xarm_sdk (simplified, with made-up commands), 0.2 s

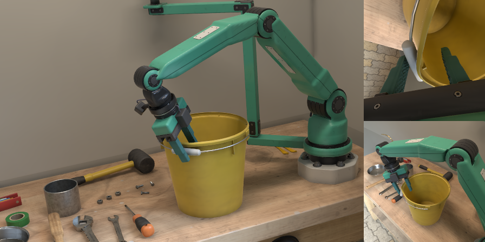R 380 -267 202, -33 23 -91, -94 -1 34, 52. Camera 1652 327 748, -86 -41 -32, -40 91 -9
arm.set_servo_cartesian([379.9, -267.3, 202.5, 159.6, 12.8, -94.3])
arm.set_gripper_position(402)

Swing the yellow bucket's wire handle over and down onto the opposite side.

arm.set_servo_cartesian([386.6, -266.4, 207.5, 159.7, 12.8, -94.3])
